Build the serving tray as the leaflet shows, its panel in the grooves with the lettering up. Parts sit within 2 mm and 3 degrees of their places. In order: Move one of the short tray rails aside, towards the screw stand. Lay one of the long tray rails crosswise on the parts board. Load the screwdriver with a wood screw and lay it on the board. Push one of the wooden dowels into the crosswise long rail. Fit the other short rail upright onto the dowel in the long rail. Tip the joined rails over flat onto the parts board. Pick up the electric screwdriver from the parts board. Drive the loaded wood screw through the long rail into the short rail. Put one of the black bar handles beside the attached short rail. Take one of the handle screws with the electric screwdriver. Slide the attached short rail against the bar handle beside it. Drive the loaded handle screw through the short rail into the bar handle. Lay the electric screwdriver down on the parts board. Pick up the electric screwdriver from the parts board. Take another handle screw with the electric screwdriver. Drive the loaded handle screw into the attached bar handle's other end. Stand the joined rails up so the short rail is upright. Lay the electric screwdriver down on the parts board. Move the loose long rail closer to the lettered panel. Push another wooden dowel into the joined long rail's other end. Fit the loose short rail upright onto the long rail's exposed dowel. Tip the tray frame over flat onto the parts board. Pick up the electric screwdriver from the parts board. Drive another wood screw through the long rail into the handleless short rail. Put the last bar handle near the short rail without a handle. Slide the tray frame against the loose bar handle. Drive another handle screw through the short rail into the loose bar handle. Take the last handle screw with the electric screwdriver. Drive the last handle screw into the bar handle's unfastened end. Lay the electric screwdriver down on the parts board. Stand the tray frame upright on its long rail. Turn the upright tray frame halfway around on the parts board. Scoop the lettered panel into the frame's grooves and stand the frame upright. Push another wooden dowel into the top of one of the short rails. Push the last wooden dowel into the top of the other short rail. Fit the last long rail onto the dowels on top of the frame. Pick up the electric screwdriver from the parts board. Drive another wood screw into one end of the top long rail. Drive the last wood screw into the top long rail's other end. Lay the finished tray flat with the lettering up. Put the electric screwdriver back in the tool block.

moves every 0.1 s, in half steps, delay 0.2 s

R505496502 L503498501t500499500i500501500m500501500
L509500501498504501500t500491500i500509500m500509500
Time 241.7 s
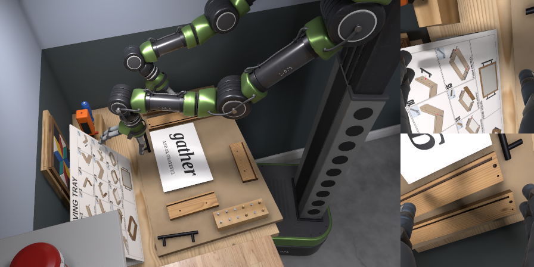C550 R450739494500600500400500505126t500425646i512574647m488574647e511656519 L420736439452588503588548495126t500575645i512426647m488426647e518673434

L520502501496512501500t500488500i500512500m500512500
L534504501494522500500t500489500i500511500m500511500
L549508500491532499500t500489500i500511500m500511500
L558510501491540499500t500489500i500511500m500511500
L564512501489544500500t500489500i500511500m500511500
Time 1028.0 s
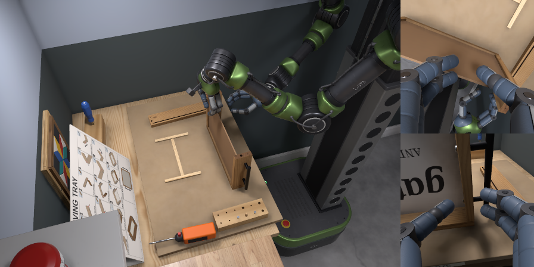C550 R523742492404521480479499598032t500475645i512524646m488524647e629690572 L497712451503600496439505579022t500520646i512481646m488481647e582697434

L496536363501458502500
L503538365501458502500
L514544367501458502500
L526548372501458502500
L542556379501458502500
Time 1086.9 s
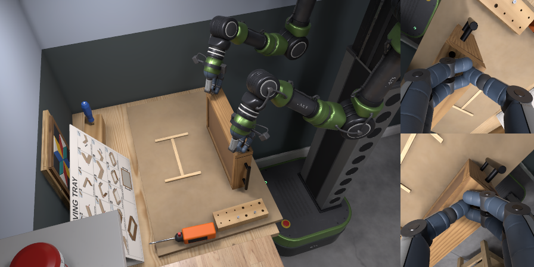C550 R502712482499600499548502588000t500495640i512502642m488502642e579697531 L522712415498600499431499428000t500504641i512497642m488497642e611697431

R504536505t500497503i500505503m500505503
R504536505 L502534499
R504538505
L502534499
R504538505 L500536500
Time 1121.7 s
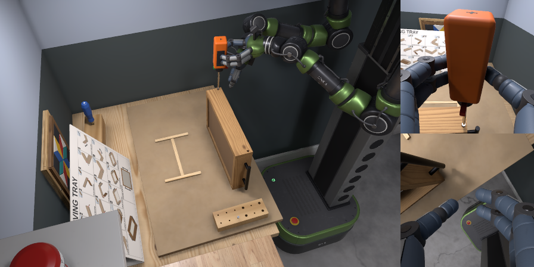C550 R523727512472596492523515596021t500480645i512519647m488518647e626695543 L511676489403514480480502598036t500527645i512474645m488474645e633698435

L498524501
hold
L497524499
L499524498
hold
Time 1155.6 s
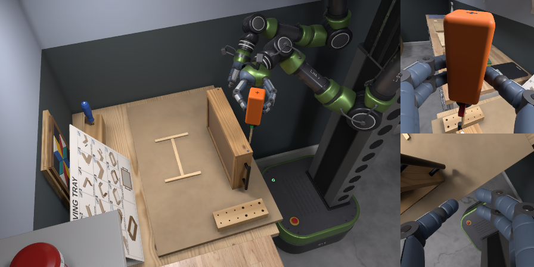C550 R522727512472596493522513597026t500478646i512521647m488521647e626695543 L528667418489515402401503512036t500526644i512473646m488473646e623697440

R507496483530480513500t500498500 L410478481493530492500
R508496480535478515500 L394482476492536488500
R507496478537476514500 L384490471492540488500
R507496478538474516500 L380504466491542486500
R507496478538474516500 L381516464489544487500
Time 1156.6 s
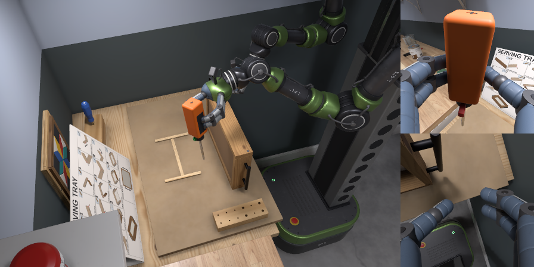C550 R524726505450583525491466594034t500474646i512524647m488525647e621695552 L482672407444509418421524557036t500526644i512473646m488473646e609694437

R508498480536470513500 L390560478491540486500
R508498480536472513500 L390560484491540486500
R508498480536470513500 L390560490492538488500
R508496482536470511500 L395556497492536490500
R507498483536470511500 L406552504493534492500
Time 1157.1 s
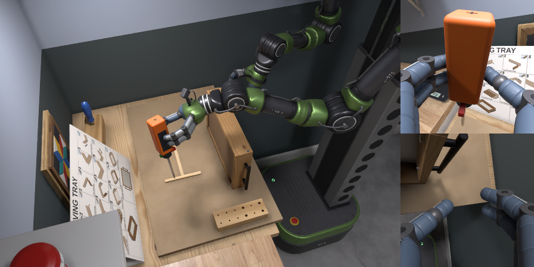C550 R524725501438571533478444580034t500474646i512524647m488525647e617695554 L461683403426510433440535572036t500526644i512473646m488473646e597690433

R507498483537470508500 L424540506495528493500
R507498483537468508500 L444530505496522495500
R509496484537468508500 L467516503
R509496484535468509500
R509496484535470509500
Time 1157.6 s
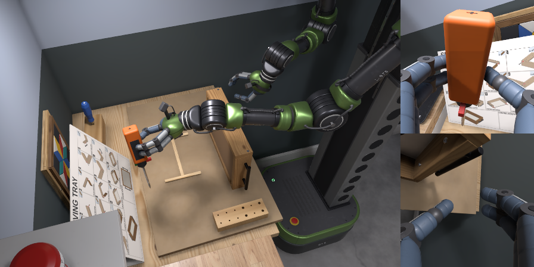C550 R525725497426558534467424556034t500474646i512524647m488525647e614696554 L445692404416512447455540580036t500526644i512473646m488473646e586684429

R509498484535470509500
R507498485537470508500
R507498483537468508500
R507498483538468506500
R507496483536468506500 L503496501
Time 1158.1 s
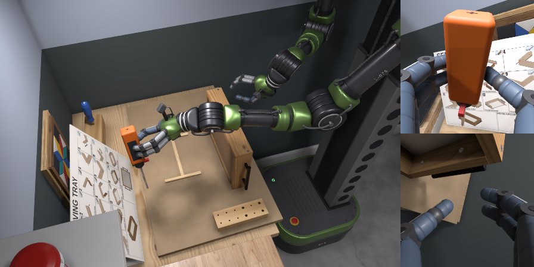C550 R526724494416544530463411526034t500474646i512524647m488525647e612696555 L444692404415512448456540580036t500526644i512473646m488473646e585684429

R507496485536470506500
R507496485536470506500
R508498487538470506500
R505498485538470506500
R505498485538470506500
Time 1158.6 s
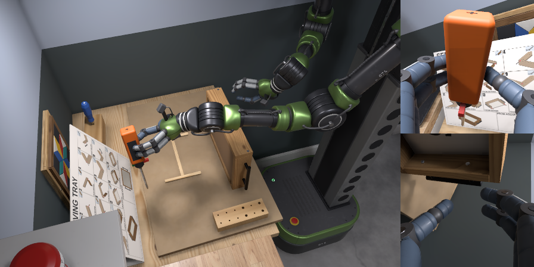C550 R527723490408534520464407494034t500474646i512524647m488525647e610696555 L444692404415512448456540580036t500526644i512473646m488473646e585684429

R505496485537470504500
R505496485537470504500
R507496485537470504500
R507496485538470506500
R506496487540470505500
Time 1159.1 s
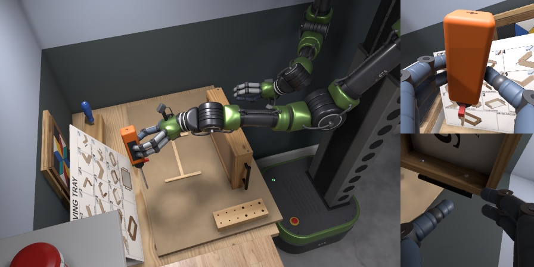C550 R527723486404527507473413459034t500474646i512524647m488525647e609696555 L444692404415512448456540580036t500526644i512473646m488473646e585684429

R506496487540472505500
R506496487537474504500
R505498490527482503500
R504498494
hold
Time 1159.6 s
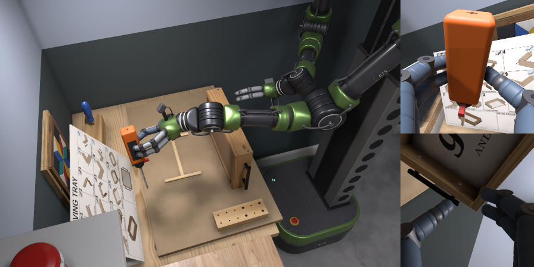C550 R528722484403524496485425436034t500474646i512524647m488525647e608696556 L444692404415512448456540580036t500526644i512473646m488473646e585684429

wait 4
L501496502
hold
Lt500465484m500532487
hold
hold
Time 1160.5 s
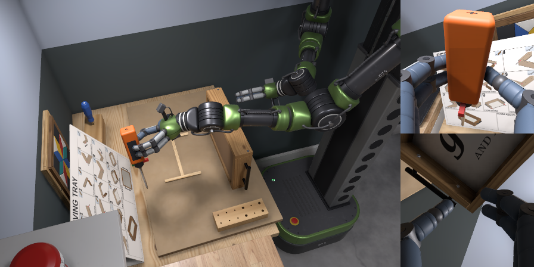C550 R528722483403523495486426434034t500474646i512524647m488525647e608696556 L444692404415512448456540580036t500526644i512473646m488473646e585683429

R503498497513492502500
R503496490527482503500
R506496487537476504500
R505496485540474505500
R505496485540474505500
R505496485541474507500
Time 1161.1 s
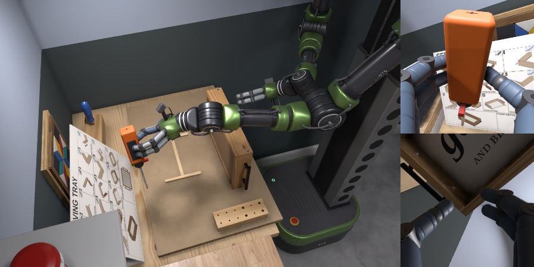C550 R528722481403523488495439421034t500474646i512524647m488525647e608696556 L444692404415512448456540580036t500526644i512473646m488473646e585683429

R505496485543474506500
R505494485543476506500
R505494485543478506500
R505494485543478506500
R507496483543478508500
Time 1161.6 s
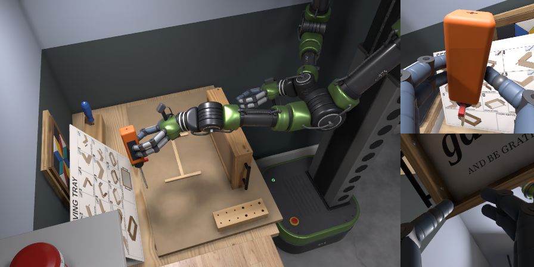C550 R529721478406525478512465407034t500474646i512524647m488525647e607696557 L444692404415512448456540580036t500526644i512473646m488473646e585683429

R507496483543478508500
R507494483543478508500
R505494485543480508500
R505494485544480510500
R505496485542482511500
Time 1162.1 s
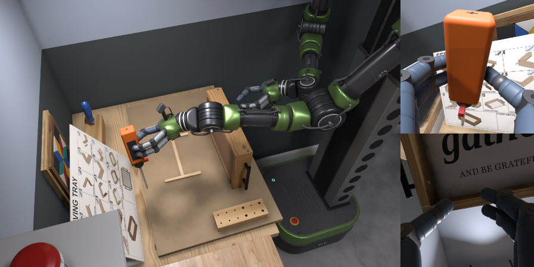C550 R530720474408528472528495404034t500474646i512524647m488525647e607696557 L444692404415512448456540580036t500526644i512473646m488473646e585683429

R505496483543482512500
R504494482543482512500
R507494483545484512500
R507494483545484512500
R507496483545484514500
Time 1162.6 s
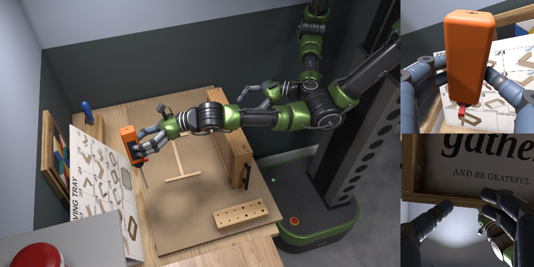C550 R530719470410530469539527412034t500474646i512524647m488525647e606696556 L444692404415512448456540580036t500526644i512473646m488473646e585683429

R505496483543484514500
R505496483544486516500
R507494483542486517500
R507496483543488519500
R506496481543488521500 Lt500466485i500531487m500532486
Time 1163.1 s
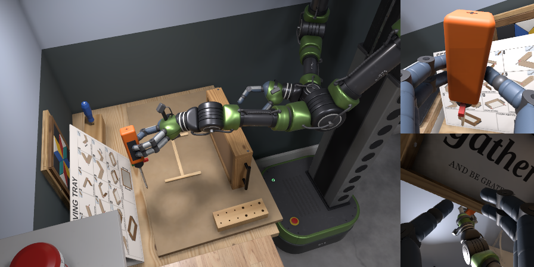C550 R531719467410531469543557430034t500474646i512524647m488525647e606696555 L444692404415512448456540580036t500526644i512473646m488473646e585683429

R507496483543488521500
R507496483543488521500
R507496483542490521500
R507496483542492523500
R506496481541492526500
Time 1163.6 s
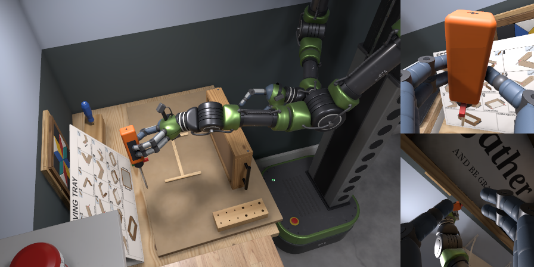C550 R532718463408527471537583458034t500474646i512524647m488525647e605697554 L444692404415512448456540580035t500527644i512474645m488474645e585683429

R506496481539492526500
R506496481540492528500
R507496483538494529500
R507496483535494528500
R507498485532494525500
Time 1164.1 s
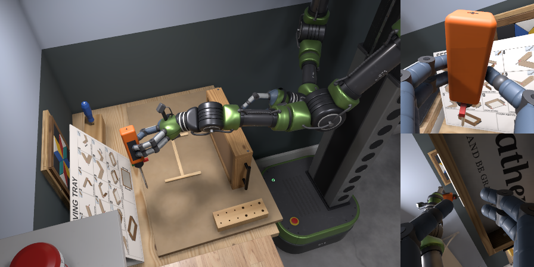C550 R533717459405518473523596483034t500474646i512524647m488525647e605697552 L444692404415512448456540580035t500527644i512474645m488474645e585683429

R506498487528496520500
R505498490521496516500
R502498495512498510500
hold
hold
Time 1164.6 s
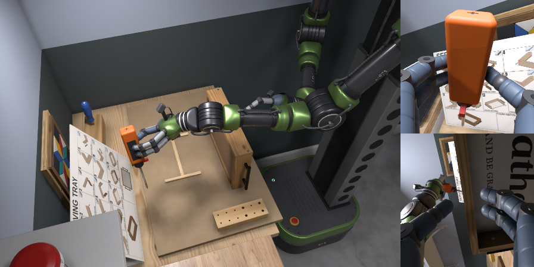C550 R533717456404509473509600501034t500474646i512524647m488525647e605697550 L444692404415512448456540580035t500527644i512474645m488474645e585683429

hold
R484500497t500503500i500498500m500497500
R465502491502498499500t500506498i500494498m500494498
R446504485t500503500i500498500m500497500
R441504485i500499500m500499500
R446504485t500499501
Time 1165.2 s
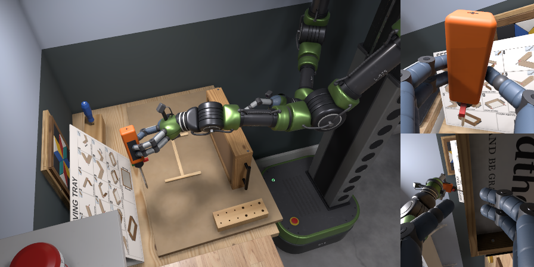C550 R530717455404509472509600502027t500477645i512521646m488522646e605697548 L444692404415512448456540580035t500527644i512474645m488474645e585683429

R457502488
R474500492
hold
R498498501
hold
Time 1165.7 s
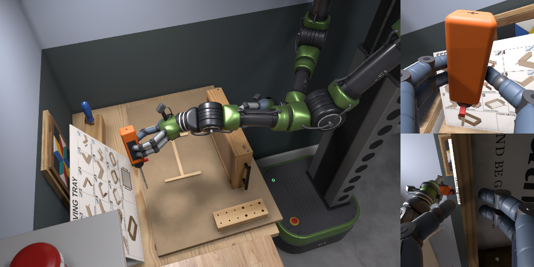C550 R520718452404509472509600503028t500477646i512522647m488522647e604697543 L444692404415512448456540580035t500527644i512474645m488474645e585683429

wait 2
Rt500504500i500495500m500496500
Rt500505500m500495500
Rt500505500i500494500m500495500
Rt500505500i500494500m500495500
Rt500505500i500494500m500495500
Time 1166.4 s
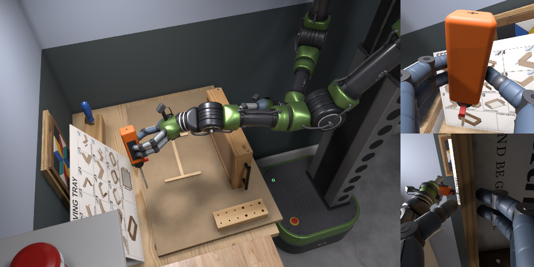C550 R520718452404509472509600503019t500481646i512517647m488518647e604697543 L444692404415512448456540580035t500527644i512474645m488474645e585683429

Rt500505500i500494500m500495500
Rt500503500i500499499m500494500
Rt500514494i500488495m500489496
Rt500527484i500477488m500479489
Rt500536475i500469483m500471483
hold
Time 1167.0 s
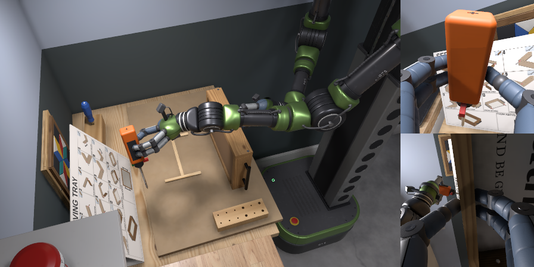C550 R520718452404509472509600503010t500487645i512514647m488514647e604697543 L444692404415512448456540580035t500527644i512474645m488474645e585683429

Rt500533478i500469483m500470484
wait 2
R496498499501500496500
R484496497503500490500
R472492493505500483500
R460490489507500478500
R450490486510500473500
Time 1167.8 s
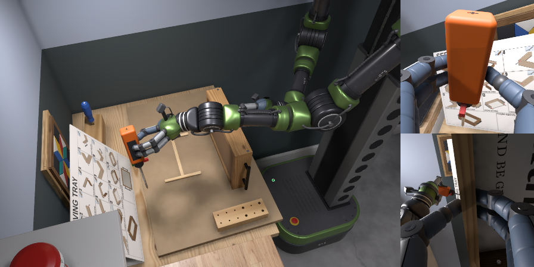C550 R518718452405513472512599504009t500488644i512513646m488513646e604697543 L444692404415512448456540580035t500527644i512474645m488474645e585683429

R446492485508500469500
R443494484508500469500
R443496484508500469500
R443500484510500469500
R444502486509500467500
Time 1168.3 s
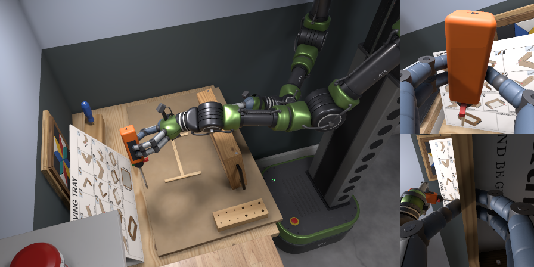C550 R508716449409533474531595509009t500487644i512513646m488513646e603698540 L444692404415512448456540580035t500527644i512474645m488474645e585683429

R446506485509500467500
R446508485508500469500
R446510485508500469500
R447514487508500469500
R448516487510500469500
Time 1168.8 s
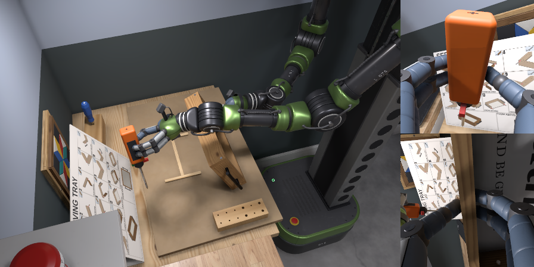C550 R496718445419554477552584515009t500487644i512513646m488513646e597697532 L444692404415512448456540580035t500527644i512474645m488474645e585683429

R448518487510500469500
R451520488510500469500
R451524488508500468500
R458526489508500468500
R465528491509500467500
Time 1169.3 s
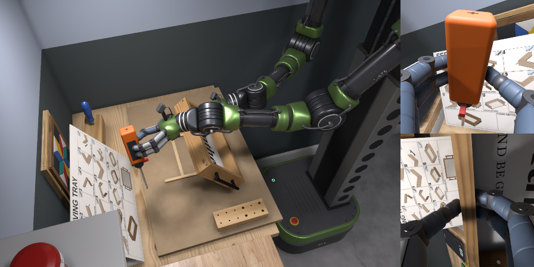C550 R483723442435574481570568521009t500487644i512513646m488513646e588695523 L444692404415512448456540580035t500527644i512474645m488474645e585684429

R479530495510500469500
R494534500510500469500
R510540505509500467500
R527548510511500464500i500472485m500473484
R541556513511500464500
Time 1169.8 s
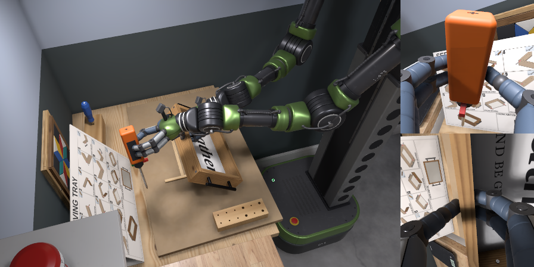C550 R477728440452586485583550524009t500484645i512510646m488510646e579691515 L444692404415512448456540580035t500527644i512474645m488474645e585684429

R543550514511500466500
R543544512509500467500 L505494502
R545548514511500466500
R543548512509500467500
R538548512509500467500
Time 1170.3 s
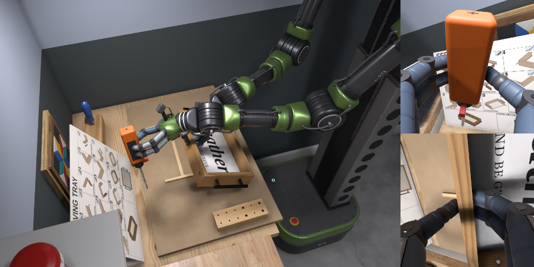C550 R485739442474596492592527527009t500485644i512510646m488511646e577690514 L444692404415512448456540580035t500527644i512474645m488474645e585684429

R531548510509500467500
R524546508508500469500i500472484
R515542505508500474500
R508538504508500476500
R503532501507500478500
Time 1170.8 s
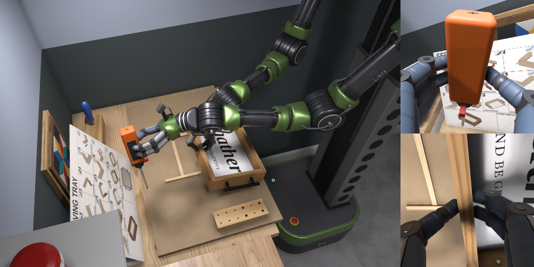C550 R491750444495600498596505529009t500485644i512510646m488511646e573687511 L444692404415512448456540580035t500527644i512474645m488474645e585684429

R500526500506500481500
R498520501504500486500
R500512500503500490500
hold
R503502503
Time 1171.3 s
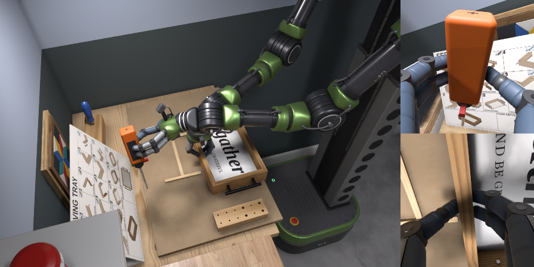C550 R490756444507600502595493529009t500485644i512511646m488511646e566683506 L444692404415512448456540580035t500527644i512474645m488474645e585684429

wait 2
Rt500528485i500478488m500479489
Rt500510496i500492497m500492497
Rt500499500i500501500m500501500
Rt500498500i500502500m500502500
Rt500497500i500503500m500503500
Rt500496500i500503500m500503500
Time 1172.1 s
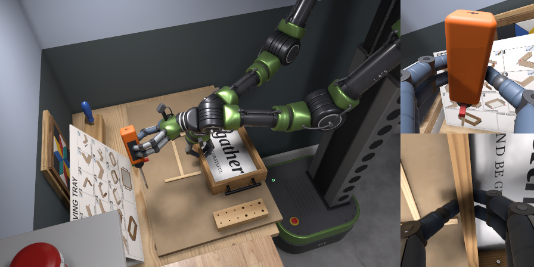C550 R490756444508600502595491529013t500483644i512513647m488513646e565682505 L444692404415512448456540580035t500527644i512474645m488474645e585684429

Rt500491501i500510500m500510500
Rt500490501
Rt500495501
Rt500500501
Rt500502500
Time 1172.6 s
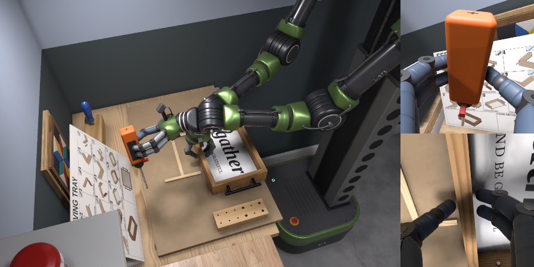C550 R490756444508600503595491529032t500473645i512522646m488523646e565682505 L444692404415512448456540580035t500527644i512474645m488474645e585684429

Ri500501500
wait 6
R499474503
R498448501
R498414501
R501394504497500499500
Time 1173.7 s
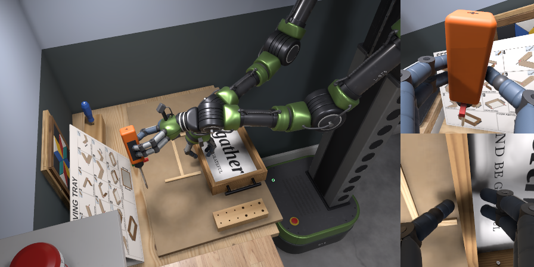C550 R490755444508600503595491529031t500475645i512524647m488524646e565682506 L444692404415512448456540580035t500527644i512474645m488474645e585684429

R506382506
R512384510496500499500
R514402510496500499500
R513426508
R510456505
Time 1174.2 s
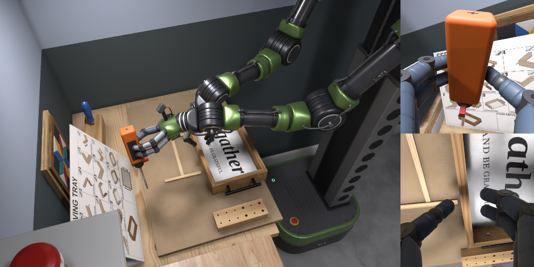C550 R491733444508600500595492529032t500475645i512524647m488524646e567684508 L444692404415512448456540580035t500527644i512474645m488474645e585684429

hold
hold
hold
hold
B501500496
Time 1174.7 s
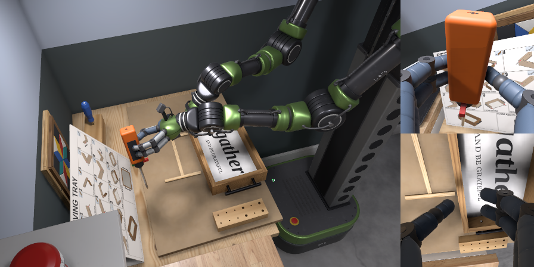C550 R492726445509600500595492529032t500475645i512524647m488524646e567684508 L444692404415512448456540580035t500527644i512474645m488474645e585684429

B505499485
B511498469
L499498504499500498500 B517497453
B521497440
R496500506 L496500506 B524496432
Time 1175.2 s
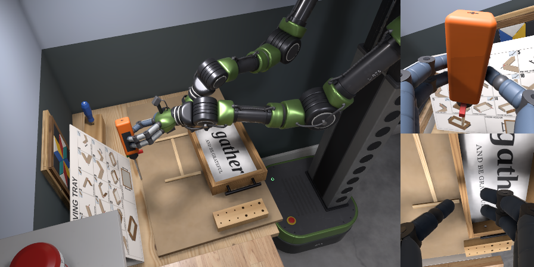C550 R485726456508600499597492522032t500475645i512524647m488524646e564684513 L434692419411512455463540584035t500527644i512474645m488474645e576683433

B526496429
B525495430
B523496434
B519496444
B514498457
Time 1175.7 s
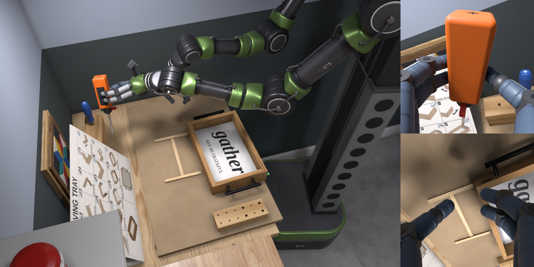C550 R466726498508600496600492495032t500475645i512524647m488524646e559684530 L407692476403513480487540590035t500527644i512474645m488474645e551684449

B509499474
hold
hold
hold
hold
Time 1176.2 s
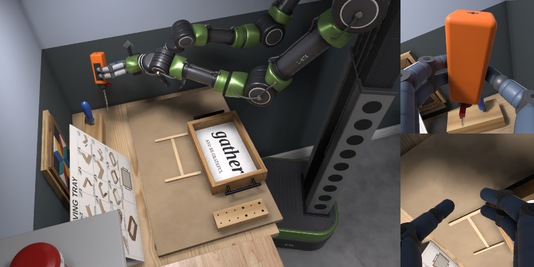C550 R464726509508600496599492489032t500475645i512524647m488524646e558684536 L403692490402513486492540591035t500527644i512474645m488474645e543684456

hold
hold
hold
hold
hold
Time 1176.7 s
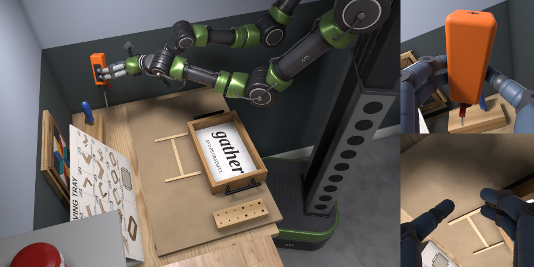C550 R464726508508600496599492489032t500475645i512524647m488524646e558684536 L403692490402513486492540591035t500527644i512474645m488474645e543684456

hold
hold
hold
hold
R503504501 L503502501
R503514501e496514499 L504512501e496514501
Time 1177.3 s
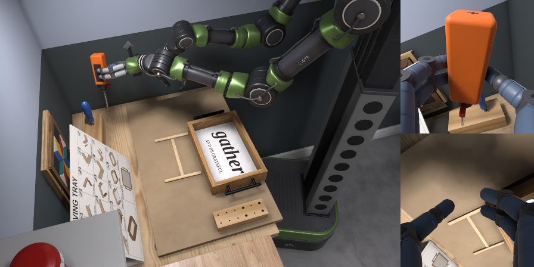C550 R464726508508600496599492489032t500475645i512524647m488524646e558684536 L404692490402513486492540591035t500527644i512474645m488474645e543684456

R504530501e496532499 L504528501e496532501
R504548501e496548499 L504546501e496548501
R503562501e498554501 L503560501e496552501
R502564499e498554501 L503564501e496552501
R503560501e497552499 L503558501e496552501
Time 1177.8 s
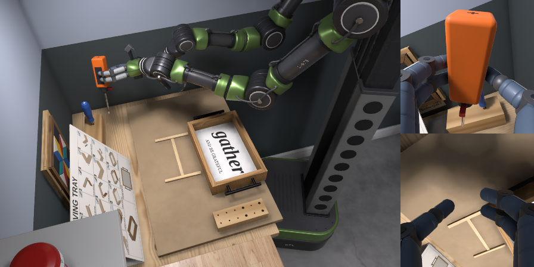C550 R464732508508600496599492489032t500475645i512524647m488524646e558691536 L404698490402513486492540591035t500527644i512474645m488474645e543690456

R503554501e496552499 L504552501e496552501
R504552501e496552499 L504550501e496552501
R503550501e496552499 L504550499e496552501
R502552499e496552499 L502552499e494552502
R502552499e496552499 L502550499e494552502
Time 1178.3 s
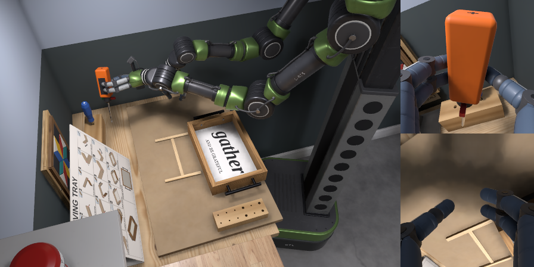C550 R464744508508600496599492489032t500475645i512524647m488524646e558702536 L404710490402513486492540591035t500527644i512474645m488474645e543701456

R502550499e496552499 L503548501e494552502
R503542501e496552499 L503540501e496552501
R503528501e496540499 L504526501e494540502
hold
hold
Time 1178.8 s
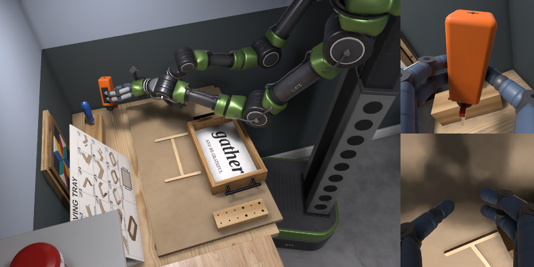C550 R464755508508600496599492489032t500475645i512524647m488524646e558713536 L404721490402513486492540591035t500527644i512474645m488474645e543712456

hold
hold
L497480491504498501500
L488458479510498503500
L475430460517496505500
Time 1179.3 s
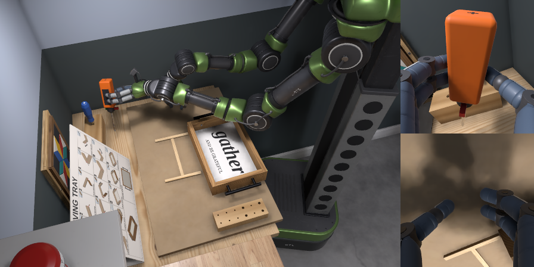C550 R464756508508600496599492489032t500475645i512524647m488524646e558714536 L404722490402513486492540591035t500527644i512474645m488474645e543713456

L468414446521494505500
L457406433525492506500
L450414420530492506500
L441446411536490504500
L439486405537490504500
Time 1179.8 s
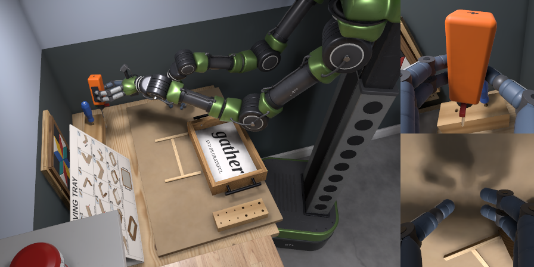C550 R464756508508600496599492489032t500475645i512524647m488524646e558714536 L395705477402512484487523596035t500527644i512474645m488474645e537710453

L447522417535490502500
L462542435526492501500
L480550462517494500500
L494544483
L501532496
